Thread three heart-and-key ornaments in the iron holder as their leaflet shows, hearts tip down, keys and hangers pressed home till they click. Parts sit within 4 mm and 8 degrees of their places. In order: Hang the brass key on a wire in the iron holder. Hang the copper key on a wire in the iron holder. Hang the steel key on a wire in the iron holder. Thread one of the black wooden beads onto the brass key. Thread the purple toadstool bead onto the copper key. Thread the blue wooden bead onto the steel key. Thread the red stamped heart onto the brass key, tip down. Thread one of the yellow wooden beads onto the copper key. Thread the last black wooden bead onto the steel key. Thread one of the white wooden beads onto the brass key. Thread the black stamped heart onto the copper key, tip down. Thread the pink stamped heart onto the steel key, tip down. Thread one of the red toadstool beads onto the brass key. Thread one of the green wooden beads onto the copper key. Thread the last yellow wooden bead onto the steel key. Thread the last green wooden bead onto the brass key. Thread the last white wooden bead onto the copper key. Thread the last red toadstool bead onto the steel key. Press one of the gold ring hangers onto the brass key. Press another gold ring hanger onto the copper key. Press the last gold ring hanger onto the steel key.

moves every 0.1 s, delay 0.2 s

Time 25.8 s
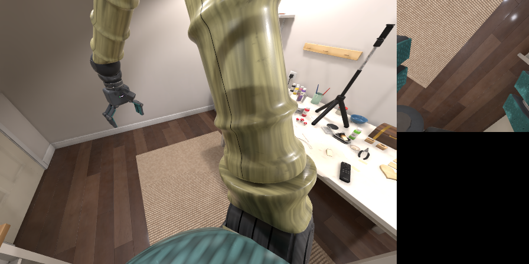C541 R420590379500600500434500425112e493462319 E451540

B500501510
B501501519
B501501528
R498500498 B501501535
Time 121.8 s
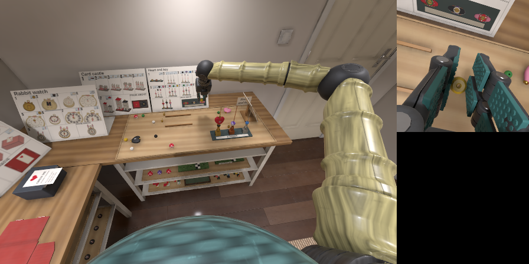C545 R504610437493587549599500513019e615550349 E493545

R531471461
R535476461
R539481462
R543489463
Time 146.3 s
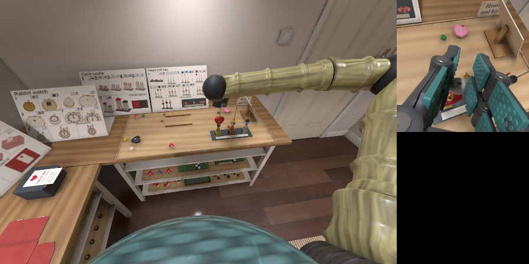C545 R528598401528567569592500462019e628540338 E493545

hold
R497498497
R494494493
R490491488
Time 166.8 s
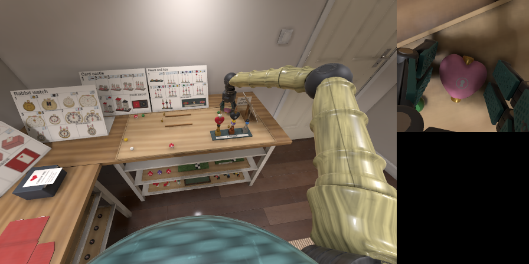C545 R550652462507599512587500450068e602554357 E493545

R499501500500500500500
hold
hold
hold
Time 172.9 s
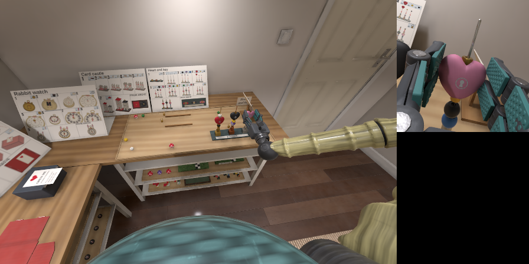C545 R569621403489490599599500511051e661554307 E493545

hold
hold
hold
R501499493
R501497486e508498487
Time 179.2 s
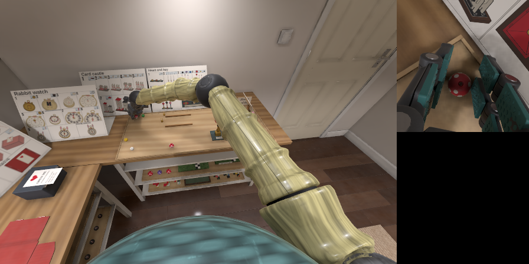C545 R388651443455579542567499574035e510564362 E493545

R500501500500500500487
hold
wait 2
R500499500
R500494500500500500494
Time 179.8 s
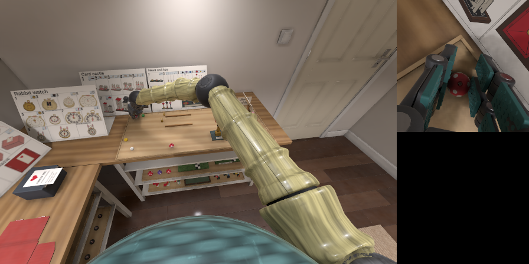C545 R388651444455579542567499574026e510564362 E493545

R501486499
R505473497
R512462495
R524457489499501500500e528452499
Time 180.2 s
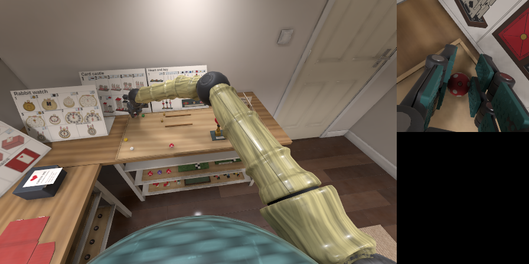C545 R388646443455579542568499574026e511562362 E493545

R535459482499502500500e537444497
R541462478
R544466476499501499500
R546469475499501499500
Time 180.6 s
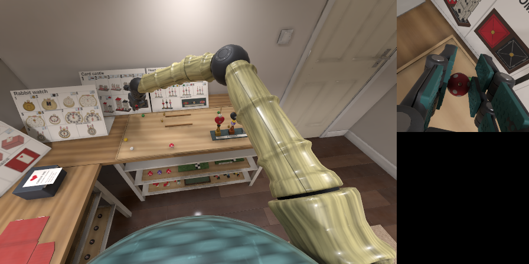C545 R400628437456579543569499572026e523543361 E493545

R547471474499501499500
R548473474499501500500
R548474474499501500500
R548476473499502499500
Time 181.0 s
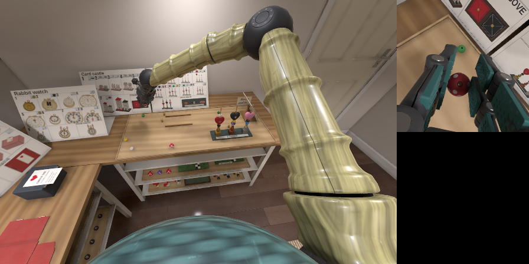C545 R420614427457579544570499571026e542522357 E493545

R549477473e545467478
R549478474499501499500e548470476
R550478474499501500500
R551480474499502500500
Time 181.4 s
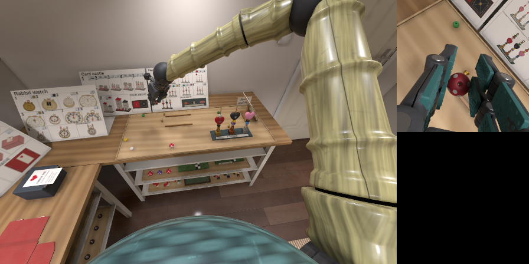C545 R444602414458579545572499569026e567503346 E493545

R552481475
R552482476499501499500
R554483476499502499500
R555485478
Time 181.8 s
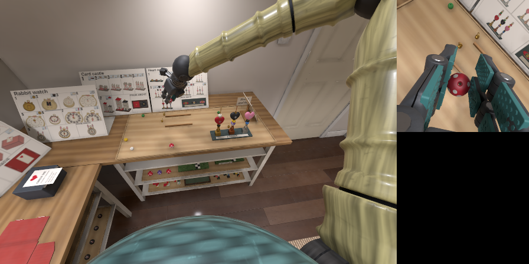C545 R467593402458579546574500568026e590495334 E493545

R555487479500501499500
R557490481500502499500
R558492483
R559495485499502499500
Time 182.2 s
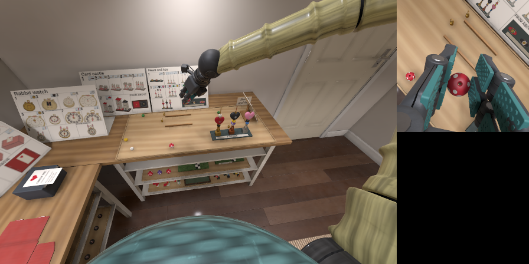C545 R488587394460579547575499566026e608494323 E493545

R560499489499503499500
R559506495
R556513500499502499500
R542519508499503500500
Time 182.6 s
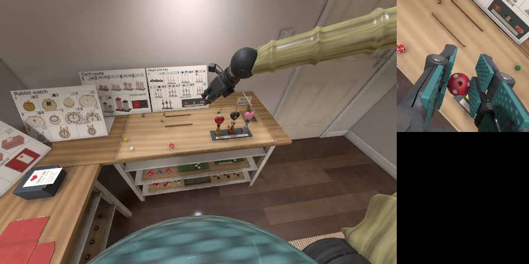C545 R513584388461579548577499564026e633501307 E493545

R526523514
R510521515
R500514511500501499500
R498507505
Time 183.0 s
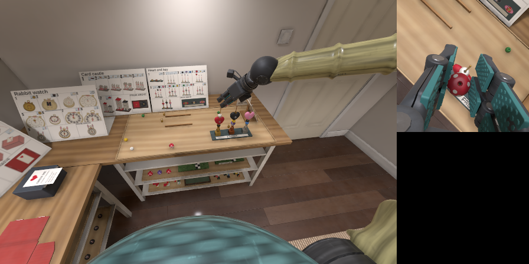C545 R529592392462579548579501562026e647512300 E493545

R499503501
hold
hold
hold
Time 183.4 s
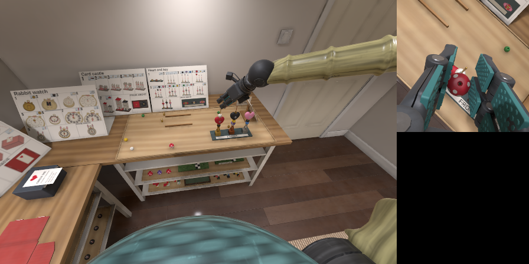C545 R529595394463579548579500561026e645512303 E493545

hold
hold
R499501500
hold
hold
R499501499
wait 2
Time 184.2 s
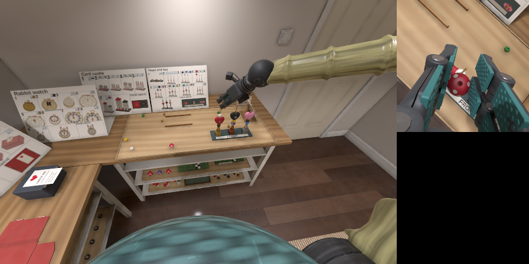C545 R529595394463579548579500561026e645512303 E493545

R497501507
R494502513
R493504516501500500500
R494506514
R497507508501500500500
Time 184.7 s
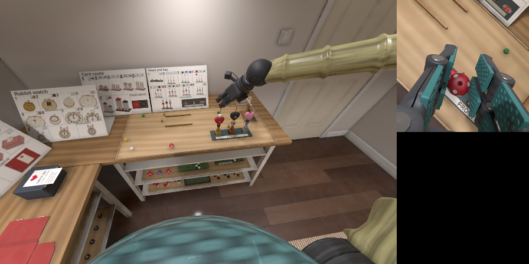C545 R527595397463579548579500561026e643511306 E493545

R499508502
R499509500
R499508499
hold
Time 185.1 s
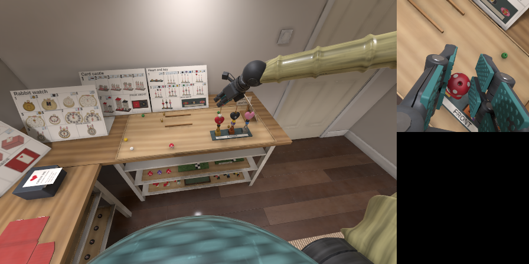C545 R526597401463579549579499561026e640511309 E493545

R500503499
hold
R499501500
R499502500
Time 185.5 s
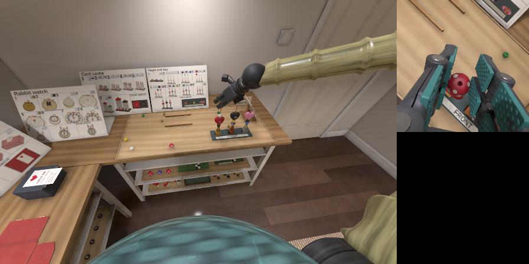C545 R526599401463579549579499561026e640511310 E493545

R499508500
R500515500
R500520500
R500521500
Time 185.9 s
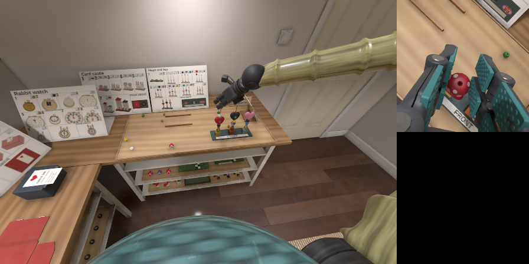C545 R526601401463579549579499561026e640512310 E493545

R499516500
R499510500500500500518
hold
hold
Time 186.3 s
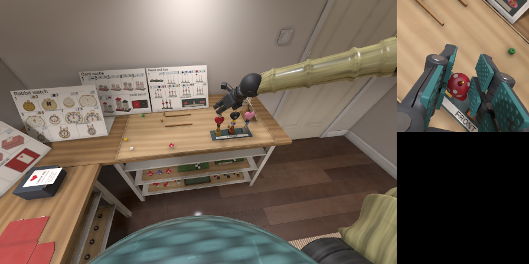C545 R526609401463579549579499561026e639515314 E493545

hold
hold
hold
R502496497
R505490493
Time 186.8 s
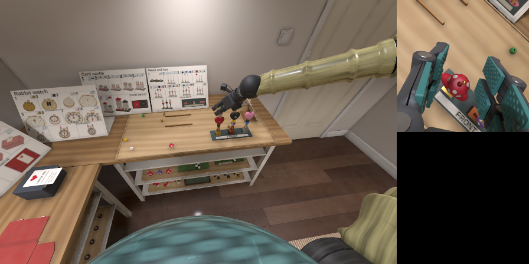C545 R526609401463579549579499561044e639515314 E493545

R509482489
R513476490499501499500
R516474501498502498500
R517477516497503498494
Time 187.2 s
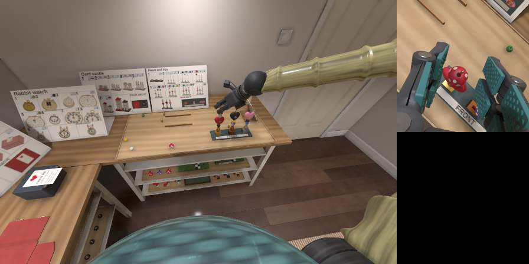C545 R529603398463579549579499561044e642514309 E493545

R516487534496504498500
R513498546496504497500
R507511552497504497500
R502522552498504498500
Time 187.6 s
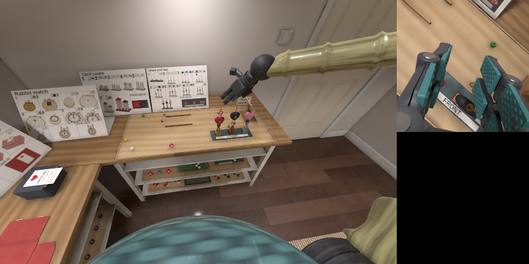C545 R536595408467582547582500557038e643512306 E493545

R498531550498503498500
R495536548498503498500
R492540545499503499500
R490542542499503499500
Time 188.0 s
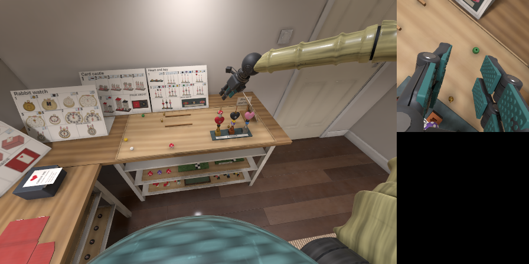C545 R537605430472585544585500553038e632514321 E493545

R490544539499503499500
R490546536499503499500
R491544529499503499500
R493540521499503499500
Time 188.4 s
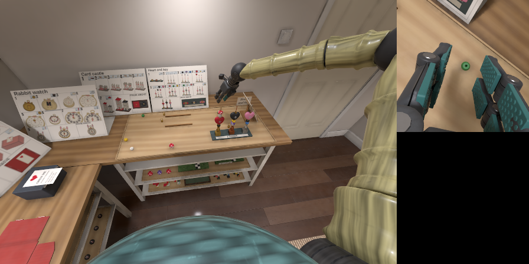C545 R533623448475587542587500550038e619523337 E493545

R495529512500502499500
R497519505500501499500
R499509501
R500503500
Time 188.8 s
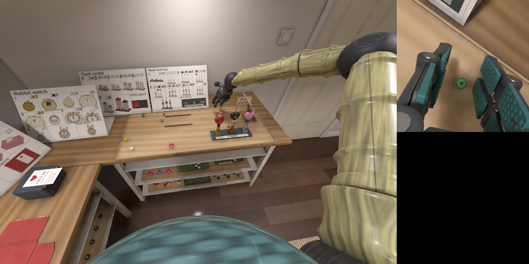C545 R530637456478588541588500547038e609533347 E493545

R500501500
hold
R500502500
R503507501
R506513502
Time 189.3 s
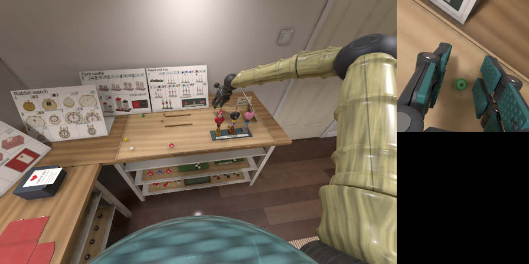C545 R530639457478588541588500547038e608534349 E493545

R505523502
R503529501501500500500
R501524500
R500514500
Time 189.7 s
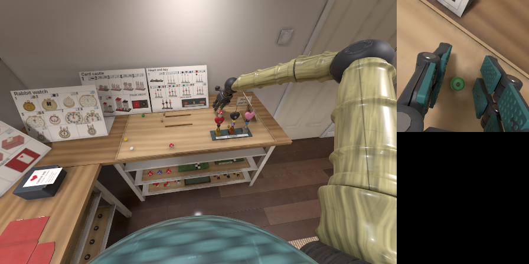C545 R532646458478588541588500547038e608537350 E493545

R500507499
hold
R499501500
hold
